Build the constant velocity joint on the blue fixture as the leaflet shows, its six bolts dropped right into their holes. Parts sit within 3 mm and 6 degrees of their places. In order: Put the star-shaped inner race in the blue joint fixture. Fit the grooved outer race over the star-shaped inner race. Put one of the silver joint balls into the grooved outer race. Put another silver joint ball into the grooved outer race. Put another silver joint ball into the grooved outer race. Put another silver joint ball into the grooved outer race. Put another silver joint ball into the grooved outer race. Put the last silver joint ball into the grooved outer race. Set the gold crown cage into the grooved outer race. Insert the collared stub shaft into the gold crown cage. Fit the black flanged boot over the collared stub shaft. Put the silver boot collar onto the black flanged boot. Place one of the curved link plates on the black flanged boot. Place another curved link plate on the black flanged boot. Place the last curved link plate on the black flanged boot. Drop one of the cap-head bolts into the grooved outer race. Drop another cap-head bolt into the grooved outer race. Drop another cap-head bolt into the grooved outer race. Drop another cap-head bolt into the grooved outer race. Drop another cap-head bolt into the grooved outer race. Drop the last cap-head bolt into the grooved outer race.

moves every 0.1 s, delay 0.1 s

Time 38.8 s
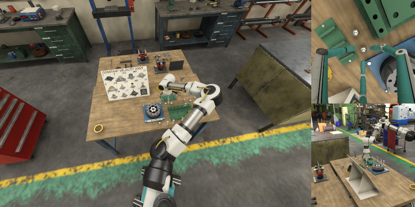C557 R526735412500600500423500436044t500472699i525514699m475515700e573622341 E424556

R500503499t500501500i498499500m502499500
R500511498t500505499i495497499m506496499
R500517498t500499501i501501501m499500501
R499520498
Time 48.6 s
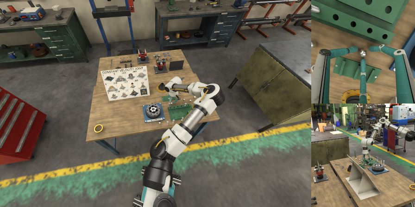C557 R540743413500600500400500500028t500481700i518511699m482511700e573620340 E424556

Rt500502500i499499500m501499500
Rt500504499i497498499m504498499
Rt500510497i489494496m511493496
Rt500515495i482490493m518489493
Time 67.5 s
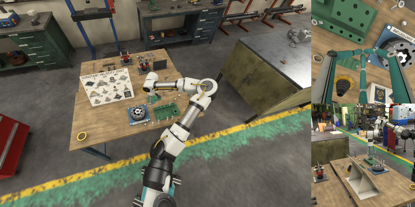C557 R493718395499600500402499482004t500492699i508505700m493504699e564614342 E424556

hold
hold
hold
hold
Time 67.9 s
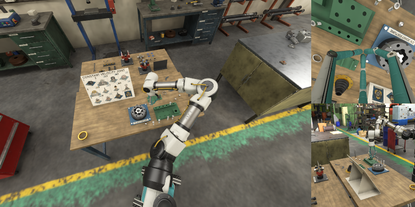C556 R494717396500600500402500482004t500492699i508505700m493504699e566614345 E424556

hold
hold
hold
hold
R510500504500501500500t500495500i504502500m496503500
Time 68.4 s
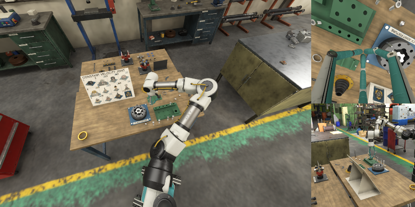C557 R494717396500600500402500482004t500492699i508505700m493504699e565615345 E424556

R522503510500502500500t500490500i509505500m491505500
R539506519500503500500t500485500i513507500m487507500
R551508525500504500500t500488500i511506500m489506500
R560509529500505500500t500493500
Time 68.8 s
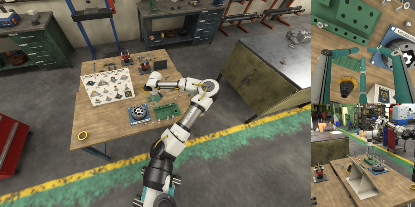C557 R504719401500600500401500485034t500476699i520512700m480511699e568614342 E424556

R564510531501505500500
R566510532501506500500
R567510532501506500500
R567510533500506499500
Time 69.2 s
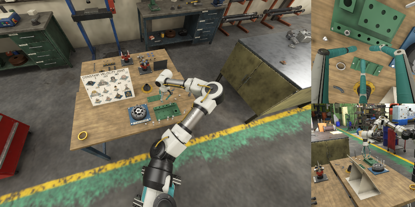C557 R524723412499600500400499491039t500474699i523513700m477513699e572616339 E424556

R566512532500505499500
R563517531500505499500
R557522528501505499500
R543526520501504499500
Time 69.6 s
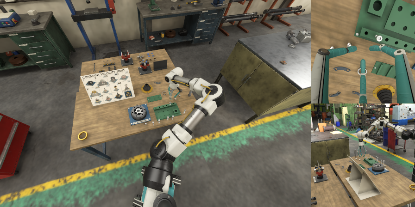C557 R545728422499600499400499497039t500474699i523513700m477513699e574621340 E424556

R526527512501503499500
R512520505
hold
hold
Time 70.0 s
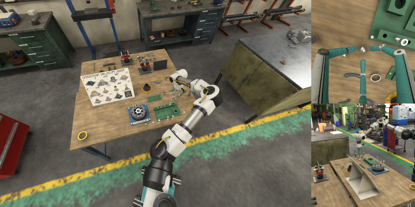C557 R552735425500600500400500500039t500474699i523513700m477513699e574625342 E424556

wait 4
R499498499
hold
R498499499
hold
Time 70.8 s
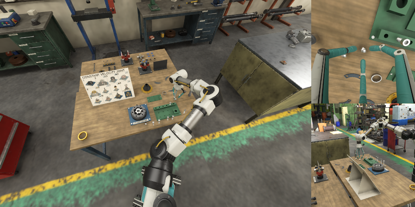C557 R552736425500600500400500500039t500474699i523513700m477513699e573625342 E424556

R499499499
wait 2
R500507498
R500515499
R500520499
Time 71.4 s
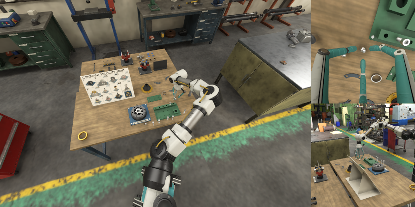C557 R552737425500600500400500500039t500474699i523513700m477513699e573625343 E424556

R500519499500500501500
R500513499
R499506498
R499501498500500500500
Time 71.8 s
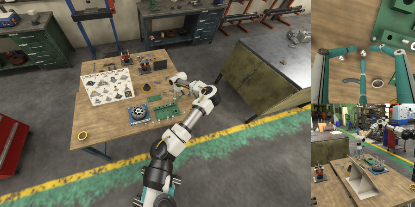C557 R552743425499600500400499500039t500474699i523513700m477513699e573628344 E424556

Rt500503500i497498500m502499500
Rt500508500i492496500m507496500
Rt500512500i490494500m510495500
Rt500503499i496498498m503498499
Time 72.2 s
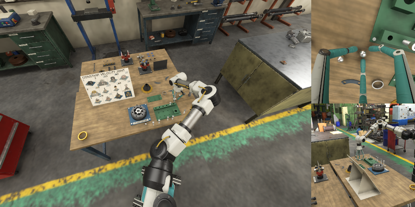C557 R552743425500600500400500500028t500480699i517510700m482510699e573627344 E424556

Rt500508497i489494496m510495497
Rt500512496i483490494m516491494
Rt500515495i481489493m518490493
Rt500513496m518490493
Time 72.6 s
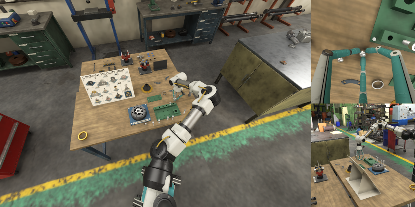C557 R551743425500600500400500500017t500485698i512507699m486508698e573627344 E424556

hold
hold
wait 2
R498488498
R495477496
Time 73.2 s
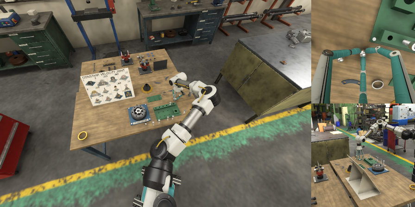C557 R551742425500600500400500500017t500485698i512507699m486508698e573627344 E424556

R483465489
R470459481
R456464473
R446472468
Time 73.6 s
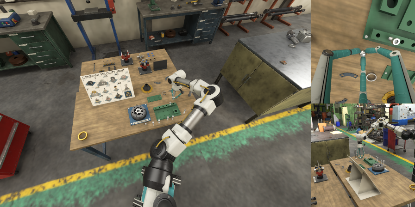C557 R544731421500600500400500500017t500485698i512507699m486508698e574621340 E424556

R440481465
R437486463
R437489462
R436491462
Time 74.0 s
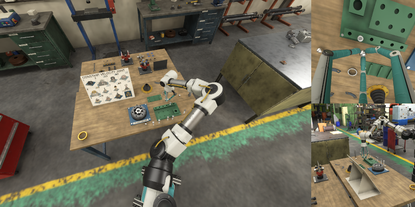C557 R524726410500600500400500500017t500485698i512507699m486508698e572615338 E424556

R436491462
R436491462
R437491462
R437491461e482505519
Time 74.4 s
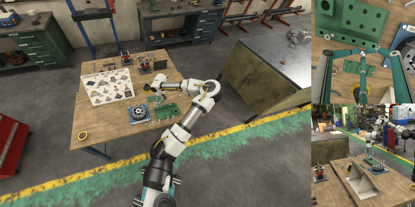C557 R504724398500600500400500500017t500485698i512507699m486508698e567613342 E424556

R437491462e481509522
R437491462
R437491462
R437493462
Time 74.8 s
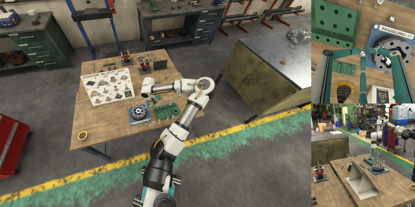C557 R483721387500600500400500500017t500485698i512507699m486508698e561615349 E424556

R441499465i481491492m517489493
R448508468
R464517477
R479522485
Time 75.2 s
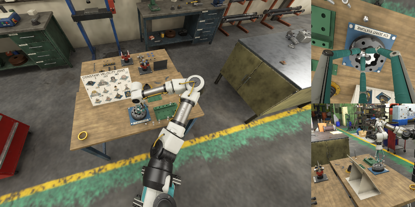C557 R466723377500600500400500500016t500485698i511507698m486507698e552621358 E424556

R491517492
Ri483489492m518491493
hold
R500500499
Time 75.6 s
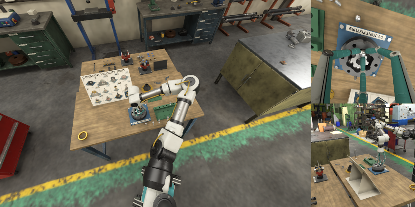C557 R463728375500600500400500500016t500485698i511507698m486508698e549623360 E424556

hold
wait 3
R502498499
hold
hold
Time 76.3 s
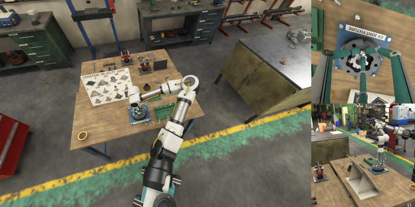C557 R464728376500600500400500500016t500485698i511507698m486508698e549623360 E424556

hold
hold
Rt500506499i491495497m509495497
Rt500499500i500500501m500500501
Ri501501500m499501500
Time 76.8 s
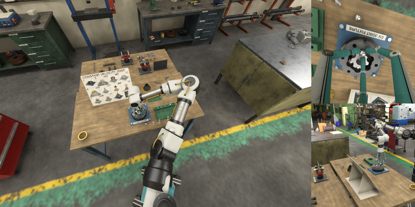C557 R464728376500600500400500500017t500485699i512507699m486508699e549623360 E424556

Rt500499499i501501499m499501499
Rt500498500i501501499m499501499
Rt500497500i502501500m498501500
Rt500496501i506503501m497502501
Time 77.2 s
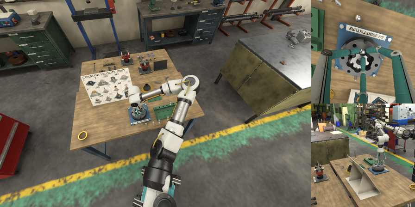C557 R464728376500600500400500500022t500482698i514508698m484509698e549623360 E424556

Rt500496501m497502501
Rt500497501i504502501m497502501
hold
Rt500499500
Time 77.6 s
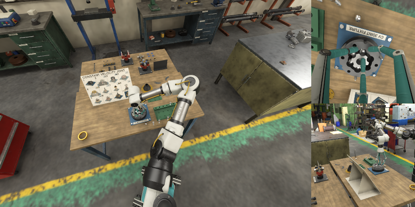C557 R464728376500600500400500500033t500477699i520511700m480512700e549623360 E424556

hold
hold
Ri501500500
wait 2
R502488499
R506477502t500497500i502502500m497502500
R518469509i503502500
R532468518m498501500
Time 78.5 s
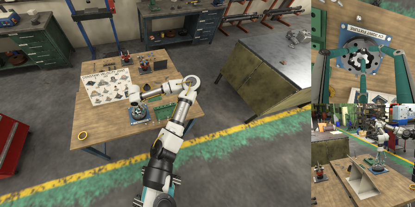C557 R465723377500600500400500500038t500475699i522513700m478513700e552621358 E424556

R546478527t500499500
R555489533
R560500536
R562505537500500499500
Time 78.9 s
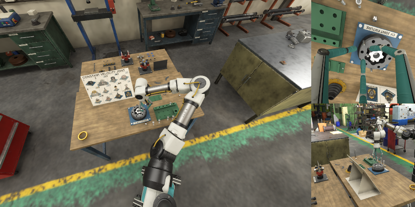C556 R481718386499600500400499500040t500474699i523513700m477513700e561615349 E424556

R562508538e521499483
R563509538
R562509537
R562509537
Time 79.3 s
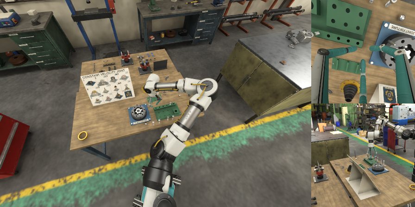C557 R501721399500600499400500500040t500474699i523513700m477513700e567614343 E424556

R562509537
R562510538
R562510538
R562510538
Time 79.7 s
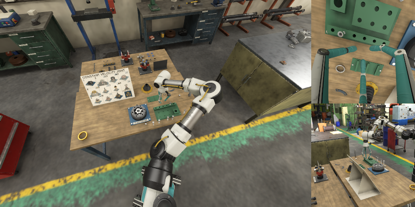C557 R521725411500600499400500500040t500474699i523513700m477513700e571616341 E424556

R562509537
R562509537
R561509537
R561510537
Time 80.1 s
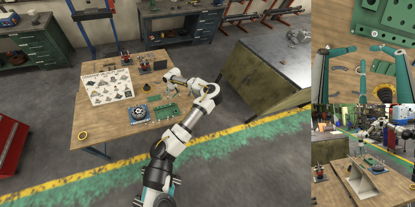C557 R541728424499600499400499500040t500474699i523513700m477513700e572621342 E424556

R560511536
R556512534
R545514527
R532515519
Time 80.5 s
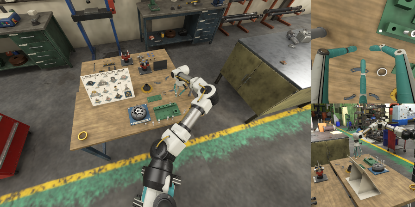C557 R559733435499600499400499500040t500474699i523513700m477513700e571629347 E424556

R517511510
hold
R502501500
hold
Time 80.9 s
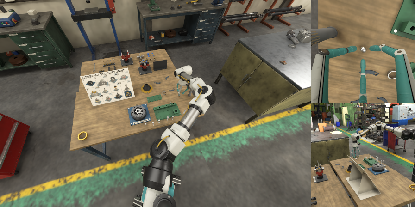C557 R564736437500600500400500500040t500474699i523513700m477513700e570632349 E424556

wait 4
R499498498
hold
hold
hold
R499507497
R498515496
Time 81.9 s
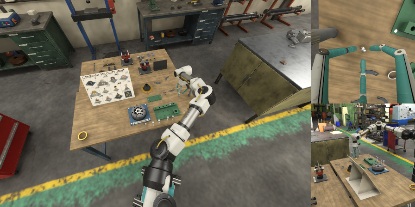C557 R564736437500600500400500500040t500474699i523513700m477513700e570632348 E424556

R498520496
R499520497
R499513498
hold
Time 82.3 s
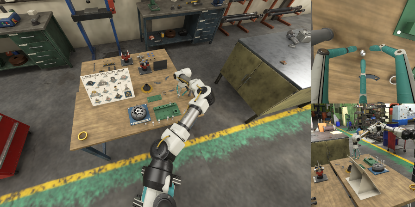C557 R563742437500600500400500500040t500474699i523513700m477513700e570634349 E424556

hold
Rt500502500i497498500m503499500
Rt500508500i492496500m508496500
Rt500511500i490494500m510494500
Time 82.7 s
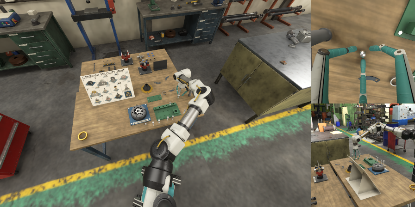C557 R563743437500600500400500500033t500477699i520511700m481512700e569635350 E424556

Rt500502500i496498499m503498499
Rt500507498i490494497m510494497
Rt500513496i484490494m516491494
Rt500516495i481489493m519489493
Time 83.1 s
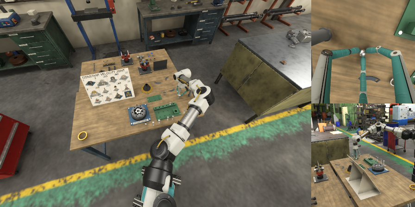C557 R563743437500600500400500500017t500484699i512507699m488507699e569635350 E424556

hold
R500499498
hold
hold
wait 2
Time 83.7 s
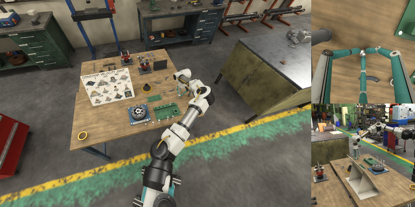C557 R563743437500600500400500500017t500484698i512507699m488508699e570635350 E424556

hold
R493491496
R484484491
R467480483
R452480476
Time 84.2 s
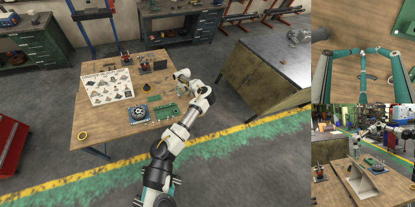C557 R559740434500600500400500500017t500484698i512507699m488507699e570632348 E424556

R441483471
R435485468
R434486467
R433486467
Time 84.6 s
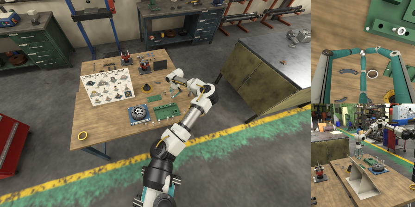C557 R539735426501600500400501500017t500484698i512507699m488508699e570624345 E424556

R433486467
R432486467
R432486467
R432486467
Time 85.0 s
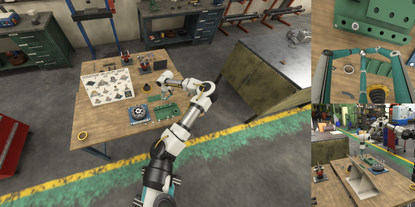C557 R518731416501600500400501500017t500484698i512507699m488507699e567620346 E424556

R433486467
R433486466
R433486466
R433486467
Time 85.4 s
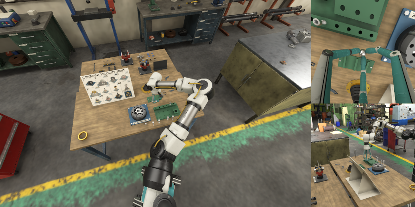C557 R496727406501600500400501500017t500484698i512507699m488507699e562620350 E424556

R433486467
R433487467e474520525
R433487467
R434488467
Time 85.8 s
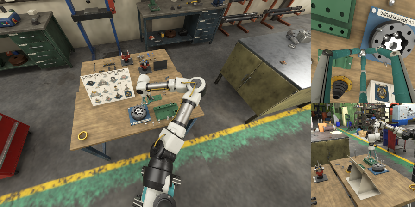C557 R474723396501600500400501500017t500484698i512507699m488507699e554624357 E424556

R438494469
R445503472
R461513480
R477520487
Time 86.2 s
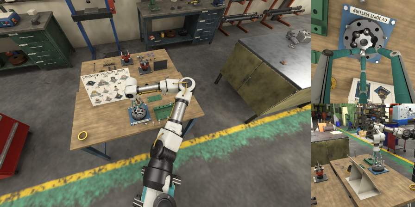C557 R456723387501600500400501500017t500484698i512507699m488507699e544634366 E424556

R490517493
hold
hold
Rt500513496m517488493
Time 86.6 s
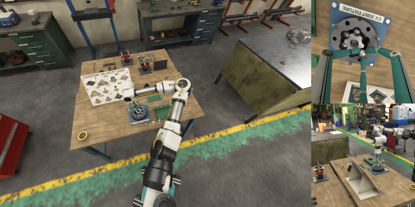C557 R453728386500600500400500500017t500484698i512507699m488507699e542636367 E424556

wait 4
R501498499
hold
hold
R501499499t500507498i491494497m509495497
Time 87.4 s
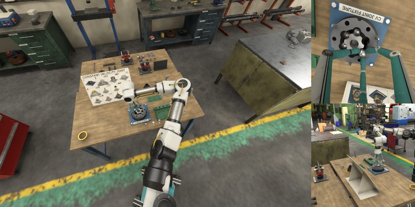C557 R453728386500600500400500500016t500484699i512507699m488507699e542636367 E424556

Rt500501500i500500501m500500501
Rt500499500i501500500m499500500
R501498499t500498500i501500500m499500500
Rt500498500i501501499m499500499
